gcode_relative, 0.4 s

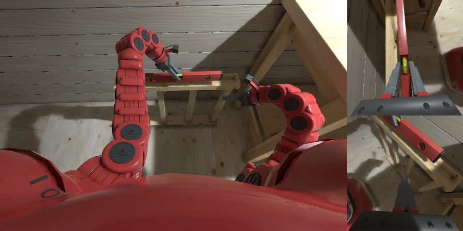R 541 -257 631, 45 47 -76, 72 -69 0, 0. L 685 -38 625, 1 -52 -85, -100 -1 0, 22. Camera 148 -3 1227, 46 -1 -89, -3 -100 0

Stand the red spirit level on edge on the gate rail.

T1 G91 G1 X0.0 Y-0.1 Z0.0 A0.0 B0.0 C0.0 S1.3
T2 G91 G1 X7.9 Y-0.6 Z-24.4 A0.2 B0.4 C-0.6 S1.3
